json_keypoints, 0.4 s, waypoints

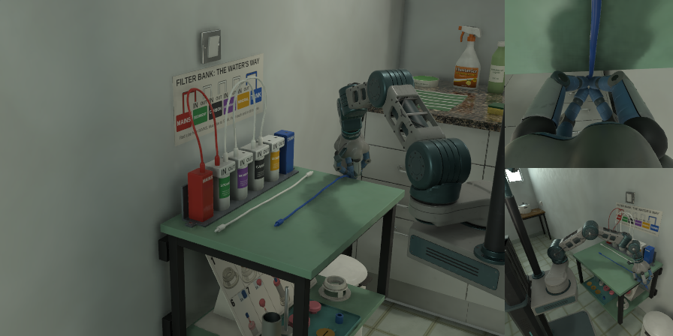R 606 -133 5, 18 -33 -93, 85 -42 31, 5, tips 0 -13 156, 12 0 156, 0 12 156, -12 0 156. Camera -655 1367 719, 72 -61 -34, -64 -76 1
{"arm": {"points": [585.0, -94.0, 115.9, 595.6, -128.0, 0.6, 617.1, -138.6, 8.5], "thumb": [0.0, -12.6, 156.0], "index": [12.1, 0.0, 155.7], "middle": [0.0, 11.7, 155.7], "ring": [-12.3, 0.0, 155.5]}}

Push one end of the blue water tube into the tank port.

{"arm": {"points": [591.5, -114.2, 100.8, 602.8, -147.4, -14.6, 623.0, -157.4, -7.3], "thumb": [0.0, -11.8, 156.1], "index": [10.8, 0.0, 155.3], "middle": [0.0, 10.4, 155.4], "ring": [-11.1, 0.0, 155.3]}}
